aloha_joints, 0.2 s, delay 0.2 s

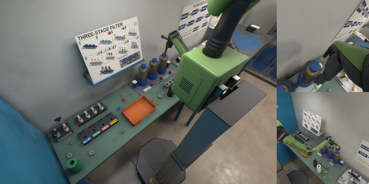R joints 31 25 77 -79 50, 621 -415 281, 11 8 -99, 58 -82 0, 49, tips 15 2 125, 15 88 126, 6 44 75, -10 40 66. Torso joints 936. Base. Camera -144 458 1010, 51 -39 -77, -57 -82 3
[0.537, 0.441, 1.350, -1.377, 0.874, 0.51, 0.015, 0.002, 0.125, 0.015, 0.088, 0.126, 0.006, 0.044, 0.075, -0.010, 0.040, 0.066, 0.936, 0.000, 0.000, 0.000]

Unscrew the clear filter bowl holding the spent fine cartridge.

[0.461, 0.443, 1.292, -1.144, 1.217, 0.34, 0.015, 0.007, 0.125, 0.015, 0.084, 0.126, 0.006, 0.043, 0.074, -0.009, 0.040, 0.066, 0.936, 0.000, 0.000, 0.000]
